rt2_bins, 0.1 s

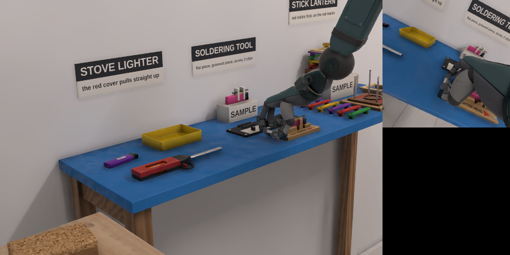R 448 281 8, -1 32 -95, 98 19 5, 4, tips 18 33 106, 18 59 108, 7 44 66. Base. Camera -535 919 391, 88 -39 -29, -41 -91 -4

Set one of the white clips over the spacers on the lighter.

0 128 127 129 128 128 128 249 128 128 128 128 128 128 128 128 129 128 128 128
